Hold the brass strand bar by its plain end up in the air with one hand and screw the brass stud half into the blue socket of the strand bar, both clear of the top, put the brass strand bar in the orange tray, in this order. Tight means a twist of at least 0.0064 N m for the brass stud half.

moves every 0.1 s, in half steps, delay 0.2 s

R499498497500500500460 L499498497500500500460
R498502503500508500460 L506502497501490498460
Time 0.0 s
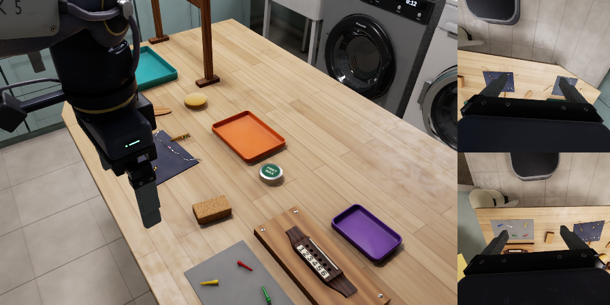C541 R468585329500600500440500580110e444500259 L398588423500600500440500580110e355504363

R498508512502522501460 L518510496501476498460
R499518527503546499500 L538520498503454495500
R499530543503572499460 L559532501502428492460
R497538554504588500460 L571540501501408489460
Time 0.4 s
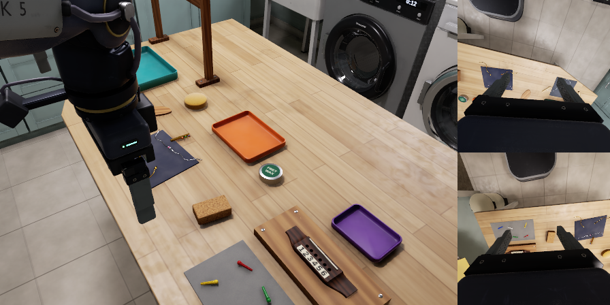C541 R468587331500600500450500587089e444500261 L401589423501600500431500572093e356504363

R496540560503596502460 L580544501501400487460
R496540560505600503464 L581544499500398484460
R497540558506598501500 L579544498497400485473
R497540558505598503500 L579544498495398484500
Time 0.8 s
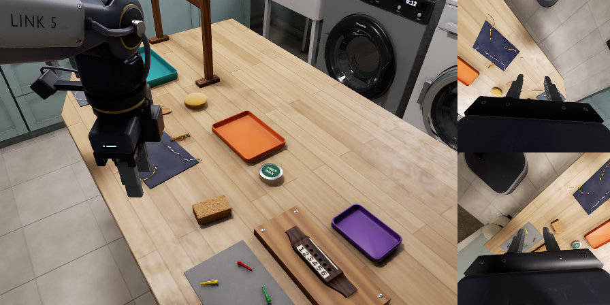C541 R468595344500600502514498599031e442504274 L417598424508600504401507512036e365507366

R496540560505600503500 L581544499494396483500
R496540560505600503500 L582544500491396479500
R495540562506600506500 L581544499489398478500
R497538558506596506500 L578544500489402478500
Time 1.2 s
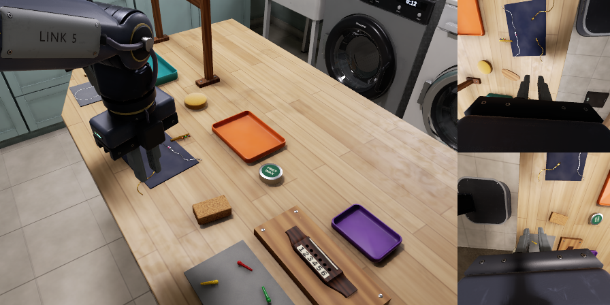C541 R467604357501600505577496564017e437511288 L434608425515599509421517441016e378511368

R499538555506592506500 L579546498487400479500
R498532545504576505500 L574550498484398475500
R499522531503554504500 L566558500482400474500
R498510515503530502500 L555564501483412477500
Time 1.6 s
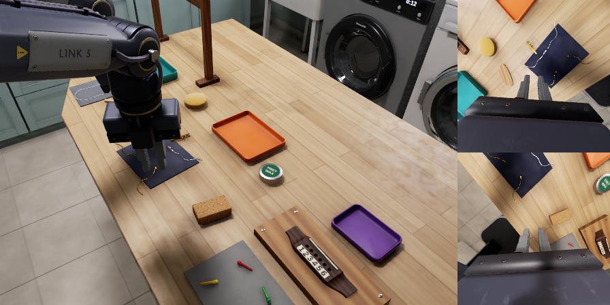C541 R467612370501600508600499499017e431521301 L451619425522597513486517402016e394518367

L549570498486426481500
L538562498490450485500
L526546499496474491500
L513526498497490496500
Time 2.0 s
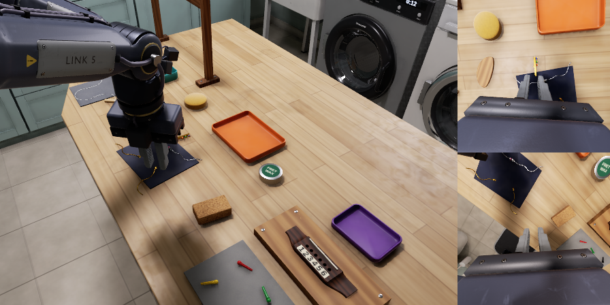C541 R466615373501600509598500480017e430525305 L463633425528595517546503411016e407528366

L506510497
hold
R499498497
hold
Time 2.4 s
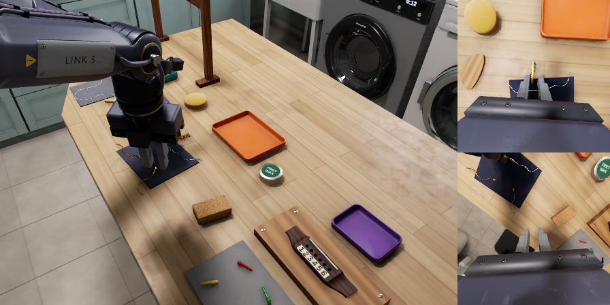C541 R466615373501600509598500481017e430525305 L466639426529594518553500415016e411534367

hold
L499496497
R498498495 L498494495
hold
R500496496
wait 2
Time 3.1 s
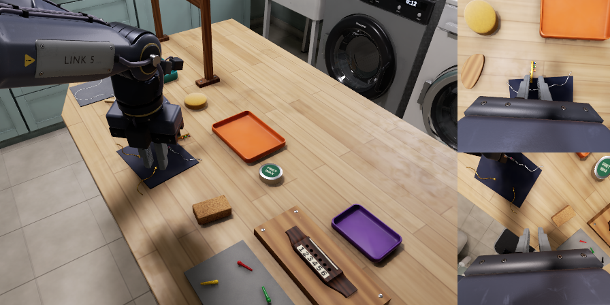C541 R466615373501600509598500481017e430525305 L466638425529594518553500415016e411533367

L499500497
L498504499500498500500
L497508501500496500500
L498508503500494500500
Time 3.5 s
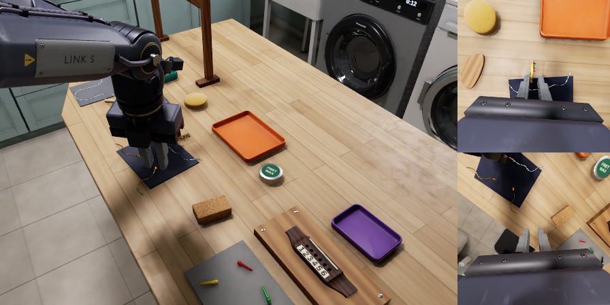C541 R466614373501600509598500481017e430525305 L466638425529594518553500415016e411533367

L499508502503494499500
L498508499503494499500
L498508499
L498506499
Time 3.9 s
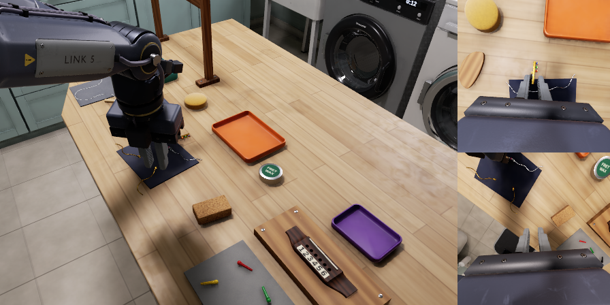C541 R466614373501600509598500481017e430525305 L466641426528594520556500417016e412535367

L498508499
L499508497
L499506497
L499498497
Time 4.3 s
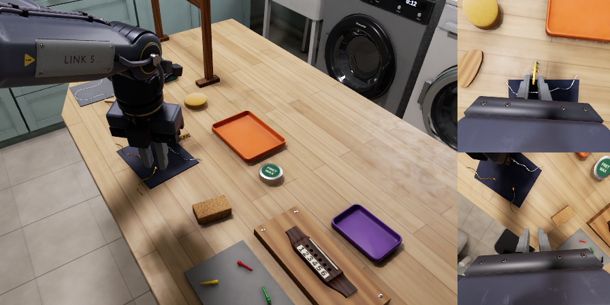C541 R466614373501600509598500481017e430525305 L465643426528594520557500418016e413536367

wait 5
L501498498500500500484
hold
hold
L499498497
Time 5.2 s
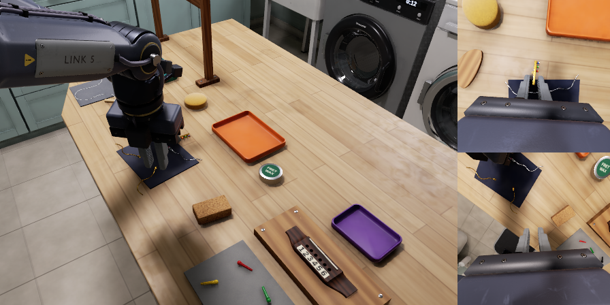C541 R466614373501600509598500481017e430525305 L465643426528594520557500418016e413536367

hold
hold
hold
hold
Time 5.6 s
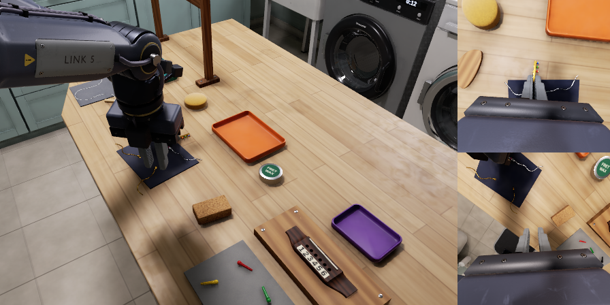C541 R466614373501600509598500481017e430525305 L466643426528594520557500418004e413536367

L499482497499504502500
L497464496499510502500
L490438494499528506500
L476420494499550511500
L463412493498570512500
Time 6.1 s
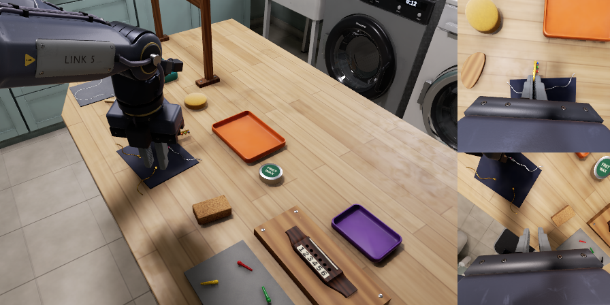C541 R466614373501600509598500481017e430525305 L465638426528594518552500415004e412534367

R498500499 L451410493496586511500
R494506510 L443410491493592508500
R490514526 L440410492494594503500
R483526548 L440410492492594498500
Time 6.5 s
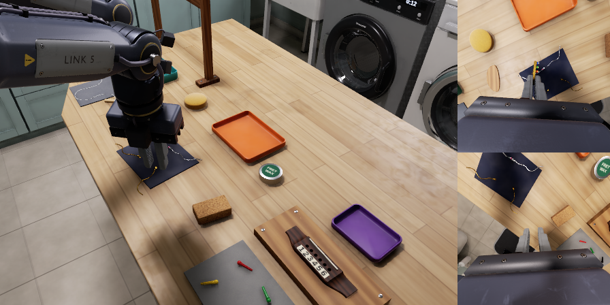C541 R466615373501600509598500481017e430525305 L457620425525597501500501400004e400525370

R476538564 L441410490491592495500
R472548571 L443416491490588490500
R472556571 L446420490489584487500
R477566561 L458438493491564488500
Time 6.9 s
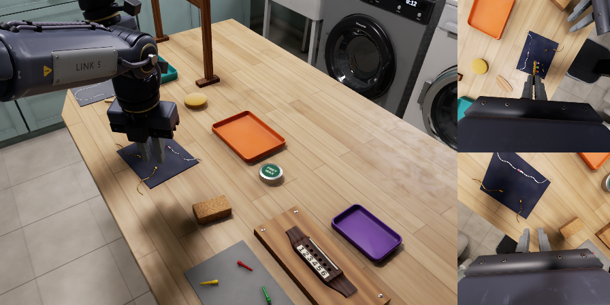C541 R462621385501600509598500481017e430534311 L444601423521596480437497422004e387521375

R484572546 L473458492495542493500
R490560526 L487478495497520496500
R493538512 L496492495
R497518505
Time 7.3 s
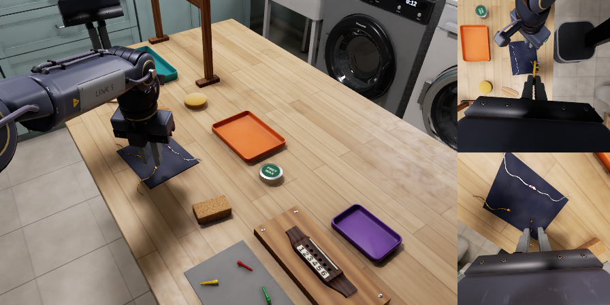C541 R458636397501600508598500481017e431555320 L437590422517593467411500454004e381521378

L499498497500500500500
hold
hold
hold
R497502496
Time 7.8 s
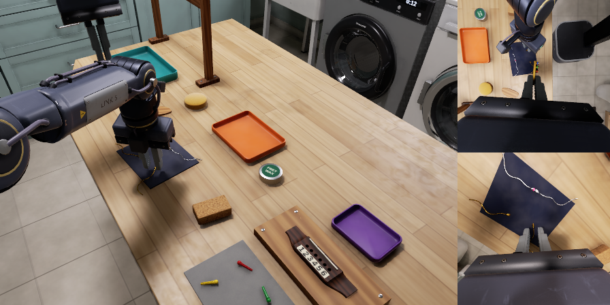C541 R457640399501600509598500481017e431561321 L436589422517593466411500455004e381521379

R497508496500498500500
R497510496
R500508496
R499506497
R499508497
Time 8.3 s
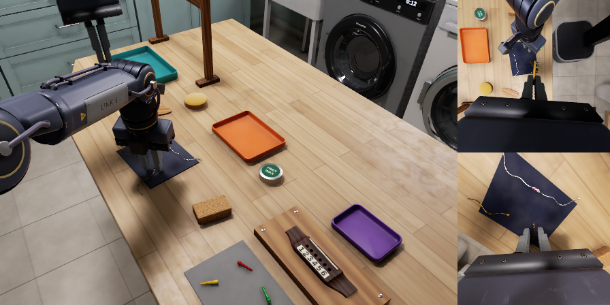C541 R457641399501600509598500482017e431562321 L436589422517593466411500455004e381522379

R499508497
R499506497
R499506497
R499498497
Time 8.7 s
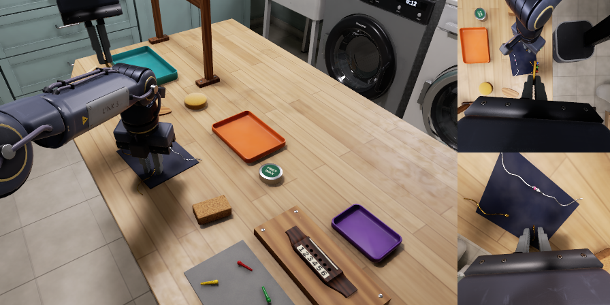C541 R457643399501600509598500482017e431563322 L436589422517593467411500455004e381522379

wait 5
R500498496500500500483
hold
hold
hold
R499498497
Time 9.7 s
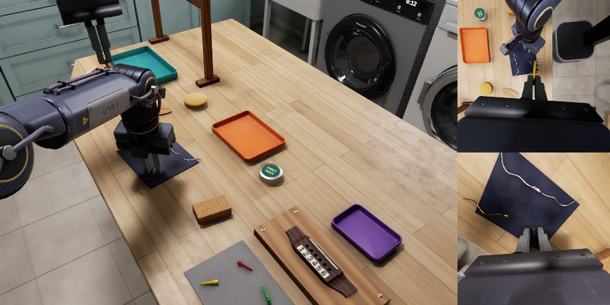C541 R457643399501600509598500482017e432563322 L436589422517593466411500455004e381522379

hold
hold
hold
hold
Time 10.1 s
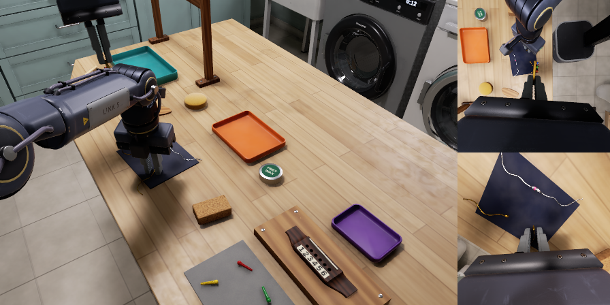C541 R457643399501600509598500482006e432563322 L436589422517593467411500455004e381522379

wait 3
R500484496
R500468491502502501500
R505450480507506504500
R509440468512512507500 L501498494
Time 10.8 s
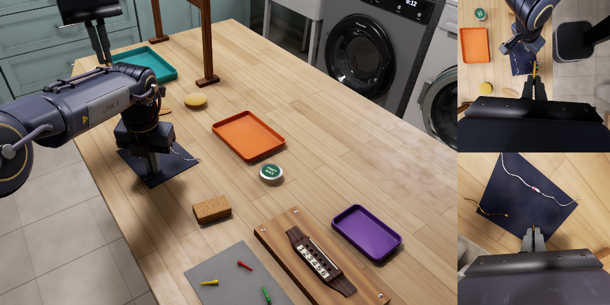C541 R457641398501600509598500482004e432563322 L436589422517593466411500455004e381522379

R513432457518518512500 L508498486
R516432447522524517500 L517498473
R519434437525530521500 L532496451
R523434430528532523500 L546496434
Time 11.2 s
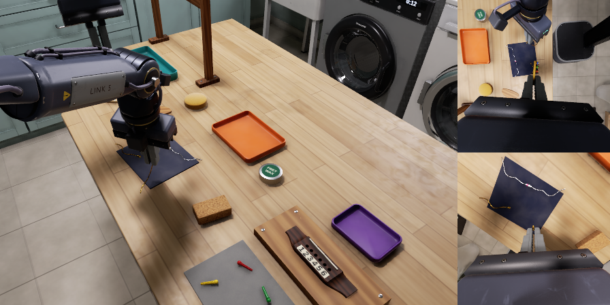C541 R459629392496598520596510472004e431543316 L437590421517593467411500455004e381521378

R523440426528532527500 L554498425
R524444424527532529500 L557500419
R524446424526530531500 L556498421
R525446422527530534500 L556496421
